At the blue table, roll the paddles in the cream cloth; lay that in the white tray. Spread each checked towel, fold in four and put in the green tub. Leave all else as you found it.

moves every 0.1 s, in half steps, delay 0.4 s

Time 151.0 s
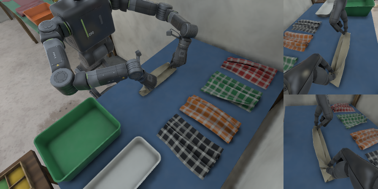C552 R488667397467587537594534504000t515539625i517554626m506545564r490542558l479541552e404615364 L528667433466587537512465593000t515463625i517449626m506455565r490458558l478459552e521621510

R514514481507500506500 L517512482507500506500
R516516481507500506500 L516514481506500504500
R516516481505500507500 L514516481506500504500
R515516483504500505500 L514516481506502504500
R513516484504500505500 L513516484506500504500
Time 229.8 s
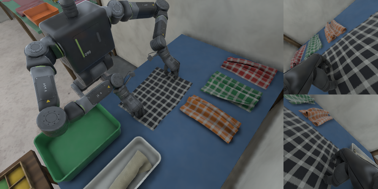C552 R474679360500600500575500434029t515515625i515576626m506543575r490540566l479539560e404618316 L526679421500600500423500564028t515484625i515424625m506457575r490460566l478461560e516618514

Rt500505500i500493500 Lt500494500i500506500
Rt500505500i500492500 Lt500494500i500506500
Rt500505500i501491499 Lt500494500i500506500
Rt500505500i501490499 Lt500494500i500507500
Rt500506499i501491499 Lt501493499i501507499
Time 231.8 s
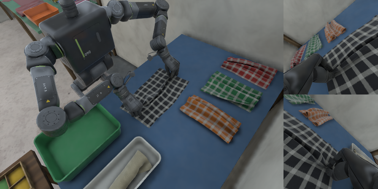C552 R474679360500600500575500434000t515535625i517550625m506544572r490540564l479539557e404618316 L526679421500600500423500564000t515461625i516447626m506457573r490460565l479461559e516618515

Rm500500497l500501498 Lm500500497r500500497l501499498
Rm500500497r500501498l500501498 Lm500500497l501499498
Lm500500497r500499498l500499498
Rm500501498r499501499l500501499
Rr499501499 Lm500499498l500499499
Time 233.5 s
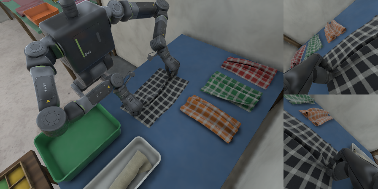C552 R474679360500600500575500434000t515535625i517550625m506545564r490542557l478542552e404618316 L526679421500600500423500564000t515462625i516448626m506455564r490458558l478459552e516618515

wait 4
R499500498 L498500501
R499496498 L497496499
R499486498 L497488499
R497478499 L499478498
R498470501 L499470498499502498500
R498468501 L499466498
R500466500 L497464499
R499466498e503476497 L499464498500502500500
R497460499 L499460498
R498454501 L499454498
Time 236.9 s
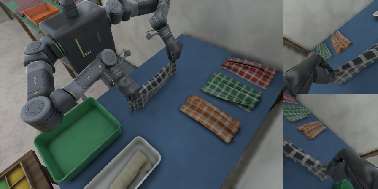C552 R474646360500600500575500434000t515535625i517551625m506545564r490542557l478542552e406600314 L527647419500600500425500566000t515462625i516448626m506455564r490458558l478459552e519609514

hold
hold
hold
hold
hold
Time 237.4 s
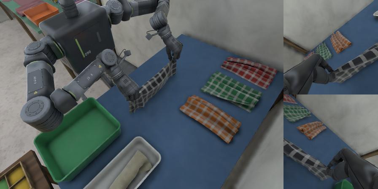C552 R474647360500600500575500434000t515535625i517551625m506545564r490542557l478542552e406600314 L527647419500600500425500567000t515462625i516448626m506455564r490458558l478459552e519609514

hold
hold
hold
hold
hold
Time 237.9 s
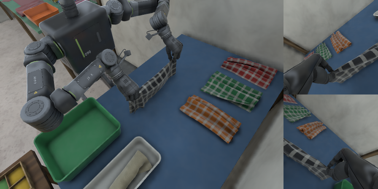C552 R474647360500600500575500434000t515535625i517551625m506545564r490542557l478542552e406600314 L527647419500600500425500566000t515462625i516448626m506455564r490458558l478459552e519609514

hold
hold
hold
hold
hold
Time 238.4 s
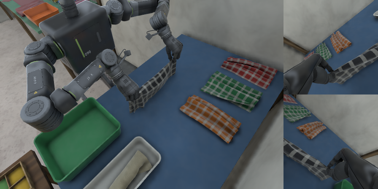C552 R474647360500600500575500434000t515535625i517551625m506545564r490542557l478542552e406600314 L527647419500600500425500566000t515462625i516448626m506455564r490458558l478459552e519609514

hold
R501504497 L501502497
R504508494501500502500 L504508494503500501500
R510516487503500503500 L511516489503500503500
R515522483503500503500 L515522483504500505500
R518528480504500505500 L518526480504500505500e511510478
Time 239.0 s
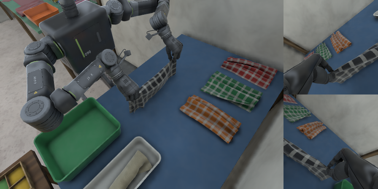C552 R474647360500600500575500434000t515535625i517551625m506545564r490542557l478542552e406601314 L527647419500600500425500566000t515462625i516448626m506455564r490458558l478459552e519609514

R519532479504500505500 L519530479504500505500
R521534478507500506500 L521532478506500504500
R523536477508500508500 L523534477508500508500
R526538474508500510500 L526538474508500510500
R530542473511500511500e509512505 L530542473509500511500
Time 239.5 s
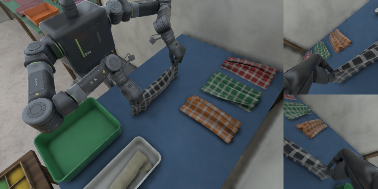C552 R478653356496600503575505434000t515535625i517550625m506545564r490542557l478542552e406604314 L531653416496600503425495566000t515462625i516448626m506455564r490458558l478459552e521611509

R532542472512500512500 L532542472512500512500
R530540473512500512500 L530538473512500512500
R528536473512500512500 L530536473512500512500
R527534471512500512500 L528534473512500512500
R528532473512500512500 L528532473512500512500
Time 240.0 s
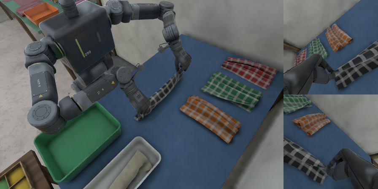C552 R485663350488599511574516435000t515535625i517550625m506545564r490542557l478542552e407607315 L537663410488599511426484566000t515462625i516448626m506455564r490458558l478459552e524617500

R527530476512500512500 L526528474512500512500
R525526477512500512500 L525526477512500512500
R521520478508500510500 L521520478509500511500
R518518482508500508500 L518518482508500508500
R515514485505500507500 L515514485506500504500
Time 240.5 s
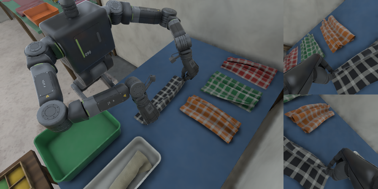C552 R492672344476595521571531437000t515535625i517550625m506545564r490542557l478542552e412611318 L544672404477595521429469563000t515462625i516448626m506455564r490458558l478459552e526621487

R514512488504500505500 L512510488505498502500
R511510489503500503500 L511508489503500503500
R507508491 L509506490
R505504491 L505504491501500502500
R502500495500502500500
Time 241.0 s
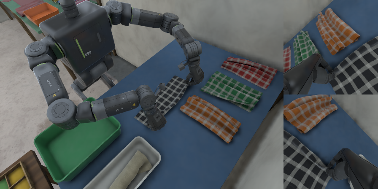C552 R497676340469591527569541440000t515535625i517550625m506545564r490542557l478542552e417613321 L549676400470591527432460561000t515462625i516448626m506455564r490458558l478459552e526623478

hold
hold
hold
hold
Rt501506498i501497499m500500501 Lt500493498i501506498m500500501
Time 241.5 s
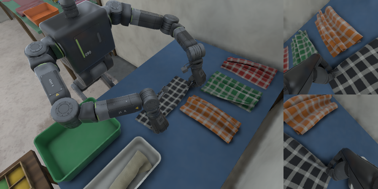C552 R498678338469591528568542440000t515535625i517550625m506545564r490542557l478542552e419614322 L551677398468591528432458560000t515462625i516448626m506455564r490458558l478459552e526624475

Rt500491500i499513502m500499504r500500502l500500501 Lt500509501i499489502m500501504r500500503l500500502
R498496501t500475501i498532502m500498508r500498507l501498505 L498496501t500527500i499473502m500501508r500501504l501502505
R498494501t500470500i498535500m500499508r500499504l501498507 L498494501499500498500t500532499i499464500m500501508r500501507l501503505
R496492502499498498500t500478499i499526498r500500502 L498492501t500524498i499472498l501501504
Ri499522498r500500502l500499502 L498498501499500498500i499474495r500501503l500500502
R497498497497500499500i500518498l500500501 L499498498499500498500i499480496r500500502l500500502
R498498496497502497500i500516498m500500501r500500502 L500498500498500496500i499483497
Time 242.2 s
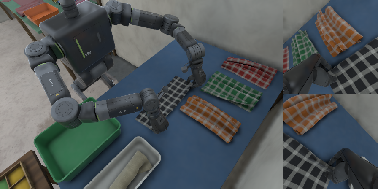C552 R498676339469591528568542440034t515510625i515576626m506543573r490541562l479539558e419614322 L551676398469591527432459560032t515489625i516428628m506457573r490459564l479461557e526623475

R497496499497500497500i500514498r500500502e496490495 L498494501497500497500i500486497
R497490499496500495500 L499488503496500495500i500490498
R495476504492496492500r500499501 L498474505492500492500i500494499
R495460509490492487500i500498500 L498460510490500487500i500505502
R496452510489490485500i500492501 L496452512488500486500i500509503
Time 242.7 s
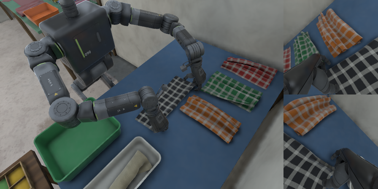C552 R498675339471592526569539439049t515504624i515593624m506543574r490541565l479539560e418613322 L551676398471592526431461561049t515496624i515406623m506457574r490460566l479461560e526623477

R497456508490490487500i500492502 L496456512490500487500i500508503
R498474505 L499472507
hold
R497498499i500499500 L499498498500500500500i500501500
hold
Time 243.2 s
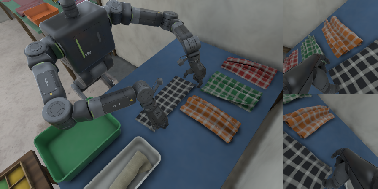C552 R498668340479596517576527441048t515504624i515592625m506543574r490540566l479539560e415609319 L551668400480596518428473564048t515496624i515409625m506457574r490460566l479461560e527621484

hold
hold
hold
L496498502
hold
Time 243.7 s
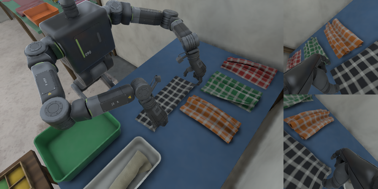C552 R498667340479597516576526441047t515504624i515590625m506543574r490540566l479539560e415608319 L551667400481597518428474564047t515496624i515411625m506457574r490460566l479461560e527620484

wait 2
R499498503499496498500 L498494501
R500496506499492498500 L499494503497502499500e500492506
R500494511498486496500 L500492506497502497500
R502490516498482494500 L501490508496504495500
R505490522498476494500 L504488509496506495500
R507488527497470493500 L505486511496506495500
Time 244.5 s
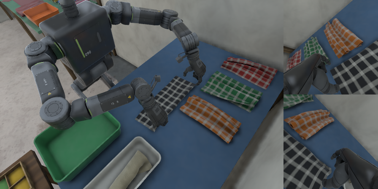C552 R499667340479597515578525443047t515504624i515590625m506543574r490540566l479539560e414608319 L551666400481597517428474564047t515496624i515411625m506457574r490460566l479461560e527620485

R509486531497466493500 L505486513496506495500
R509486531498464490500 L506484515493506494500
R509486533499462492500 L505484513493508494500
R507488534499460492500e502494499 L505484513493508494500
R508490536499460492500 L505486513495508493500
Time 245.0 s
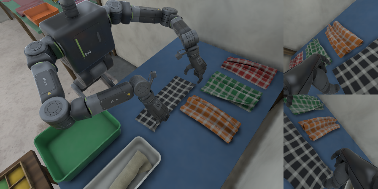C552 R500664346482598508590520460047t515504624i515590625m506543574r490540566l479539560e414608319 L553664403485598515430479568047t515496624i515411625m506457574r490460566l479461560e526618490

R509490533499462492500 L506486515495508493500
R509492531499464492500 L505488513495508493500
R508494529500466494500 L505490511494506496500
R508498529500468494500 L505492511496506495500
R510500528500468496500 L504492509497506497500
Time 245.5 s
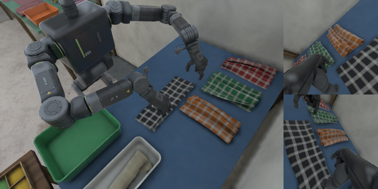C552 R504662354487599502599513491047t515504624i515590625m506543574r490540566l479539560e415607319 L555661406491599510434486574047t515496624i515411625m506457574r490460566l479461560e525617496

R510502530502466495500 L505492511497506497500
R510504530502464495500 L505492511495506498500
R511506532502462495500 L505492511496506495500
R510506535502462495500 L505492511496506495500
R510508535502462495500 L504494509497504497500
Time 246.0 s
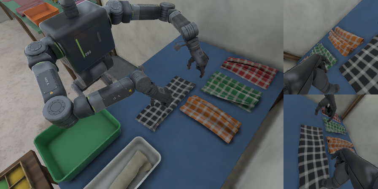C552 R507662361491600498598509519047t515504624i515590625m506543574r490540566l479539560e417609320 L557660408494600507437491577047t515496624i515411625m506457574r490460566l479461560e524616500

R511508532502462495500e520510518 L504494509495504498500
R510508530503464497500e523510519 L504494509497506497500
R510508528503466497500e521512519 L505494511497506497500
R508510529503468497500e521516519 L503494507497504497500
R508506525503472497500 L503494507497504497500
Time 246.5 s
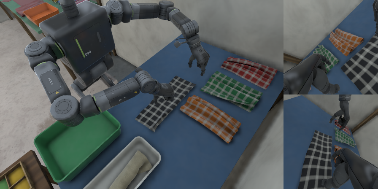C552 R511664369496600498585504552047t515504624i515590625m506543574r490540566l479539560e421612324 L559659411498600503441496581047t515496624i515411625m506457574r490460566l479461560e523615504

R507506521503476497500 L502494506
R505504517503480497500 L500494506497504499500
R501504513501486497500 L499496503
R500500506499492498500 L499498503
R499498503500496500500
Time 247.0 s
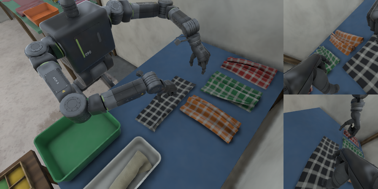C552 R513666375499600499572501570047t515504624i515590625m506543574r490540566l479539560e426615328 L561658413500600501444499583047t515496624i515411625m506457574r490460566l479461560e522614507

hold
R498498501
hold
hold
R496506500
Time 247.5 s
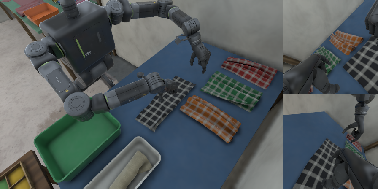C552 R514667377500600500566500575047t515504624i515590625m506543574r490540566l479539560e427616330 L561658413500600500445500583047t515496624i515411625m506457574r490460566l479461560e521613507

R496516502
R496528502
R497534503
R494538502
R496534502
R496528500
